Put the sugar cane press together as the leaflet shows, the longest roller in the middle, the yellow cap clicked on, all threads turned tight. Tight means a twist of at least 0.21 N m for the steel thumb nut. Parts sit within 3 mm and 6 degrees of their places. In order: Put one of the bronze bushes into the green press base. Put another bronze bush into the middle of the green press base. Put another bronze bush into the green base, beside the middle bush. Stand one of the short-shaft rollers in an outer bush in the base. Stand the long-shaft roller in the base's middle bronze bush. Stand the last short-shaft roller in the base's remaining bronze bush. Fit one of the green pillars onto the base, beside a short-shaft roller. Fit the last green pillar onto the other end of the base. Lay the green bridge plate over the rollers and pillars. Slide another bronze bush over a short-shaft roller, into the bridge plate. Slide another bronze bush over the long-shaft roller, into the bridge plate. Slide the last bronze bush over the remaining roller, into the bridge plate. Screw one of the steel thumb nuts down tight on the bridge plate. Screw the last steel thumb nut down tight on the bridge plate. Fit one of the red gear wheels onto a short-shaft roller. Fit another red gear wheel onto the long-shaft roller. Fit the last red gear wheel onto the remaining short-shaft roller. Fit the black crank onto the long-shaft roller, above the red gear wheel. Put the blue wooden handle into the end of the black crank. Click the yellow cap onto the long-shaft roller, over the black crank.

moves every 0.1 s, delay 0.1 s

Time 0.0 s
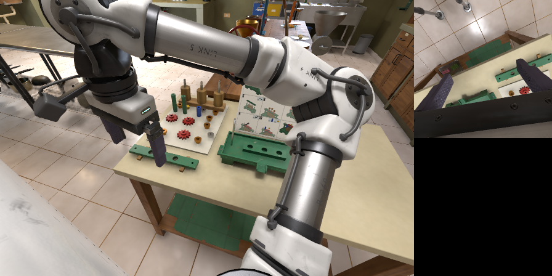C543 R467565312500600500414500551110e551536313 E531542

hold
R500498500
R500492500e500492500
R500483500e500483500
R500475500e500476500
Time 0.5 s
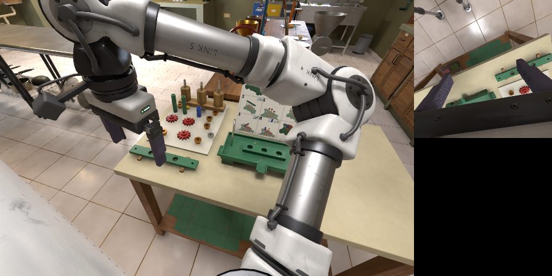C543 R467564312500600500414500551110e551537312 E531542

R500472500e499474499
R500474500e499476500
R500477500e500477500
R500478500e500477500
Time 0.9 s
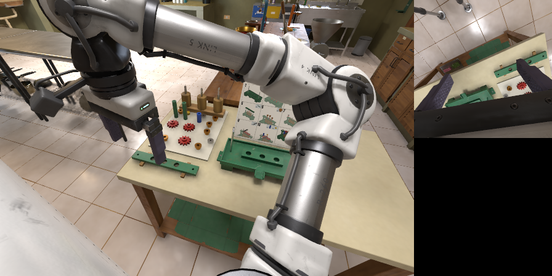C543 R467563312500600500414500551110e551537312 E531542

R500478500e500477500
R500478500e500478500
R500482500e501480501
R500490500e501486501
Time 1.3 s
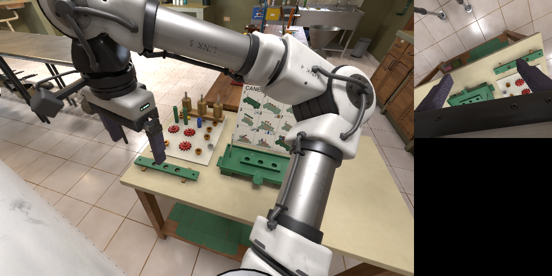C543 R467563312500600500414500551110e551537312 E531542

R500497500
hold
hold
hold
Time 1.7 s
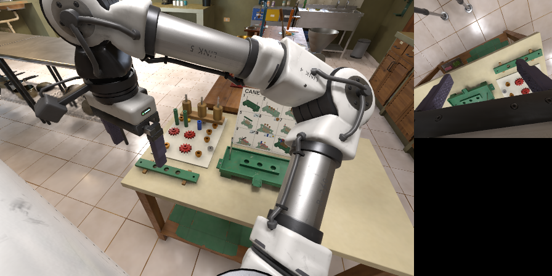C543 R467565312500600500414500551110e551537313 E531542

hold
B501501501
B503505502
B506511505
B509518507
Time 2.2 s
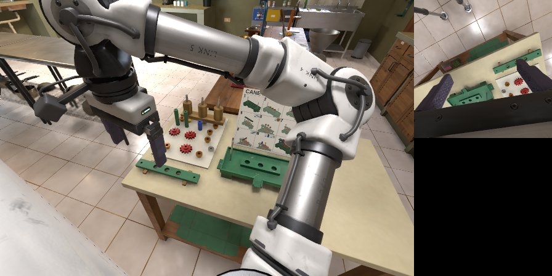C542 R467565312500600500414500551110e552537312 E531542

B513523510
B515528512
B518532514
B520536515
